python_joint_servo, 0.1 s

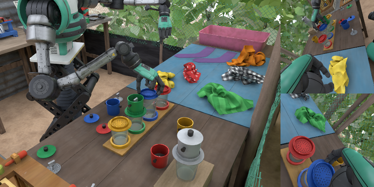R joints 4 35 -4 125 24 -82 23, 449 -267 147, -1 0 -100, 100 -2 -1, 66, tips 15 5 125, 24 83 126, 7 89 125, -10 43 56, -22 41 51. L joints 73 52 -67 84 109 -77 -64, 507 196 221, 0 0 -100, 0 100 0, 5, tips 15 -32 124, 15 -61 125, 6 -44 74, -10 -40 66, -21 -39 60. Torso joints 298. Base. Camera 470 -1146 649, -6 86 -51, 100 6 -1
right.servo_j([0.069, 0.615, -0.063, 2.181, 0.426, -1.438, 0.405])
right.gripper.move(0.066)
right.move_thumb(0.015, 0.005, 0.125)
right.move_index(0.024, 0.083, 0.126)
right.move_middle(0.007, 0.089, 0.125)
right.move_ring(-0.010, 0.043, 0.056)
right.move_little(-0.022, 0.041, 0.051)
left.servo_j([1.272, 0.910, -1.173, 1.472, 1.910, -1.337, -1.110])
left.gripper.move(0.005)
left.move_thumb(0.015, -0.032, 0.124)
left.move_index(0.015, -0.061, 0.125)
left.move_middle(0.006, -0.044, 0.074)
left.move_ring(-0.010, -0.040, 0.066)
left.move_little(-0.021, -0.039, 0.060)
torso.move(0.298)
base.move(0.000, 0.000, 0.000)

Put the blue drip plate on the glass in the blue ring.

right.servo_j([0.071, 0.609, -0.065, 2.173, 0.426, -1.428, 0.405])
right.gripper.move(0.052)
right.move_thumb(0.015, 0.019, 0.124)
right.move_index(0.024, 0.079, 0.125)
right.move_middle(0.007, 0.080, 0.124)
right.move_ring(-0.010, 0.044, 0.055)
right.move_little(-0.021, 0.041, 0.051)
left.move_thumb(0.015, -0.033, 0.124)
left.move_index(0.015, -0.062, 0.125)
